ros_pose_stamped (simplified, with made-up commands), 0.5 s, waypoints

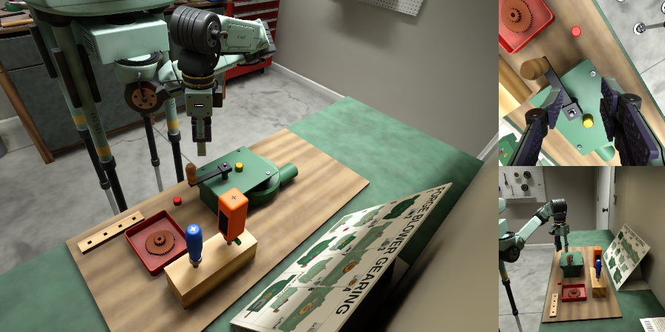R 555 -24 211, 1 -1 -100, -81 59 -1, 42. Camera 994 -318 623, -51 54 -68, 67 74 8
pose: {position: {x: 0.5550, y: -0.0238, z: 0.2113}, orientation: {x: -0.454, y: 0.891, z: -0.006, w: 0.005}}
gripper: {position: 0.0422}

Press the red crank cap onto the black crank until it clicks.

pose: {position: {x: 0.5262, y: -0.0651, z: 0.1893}, orientation: {x: -0.276, y: 0.961, z: -0.005, w: 0.002}}
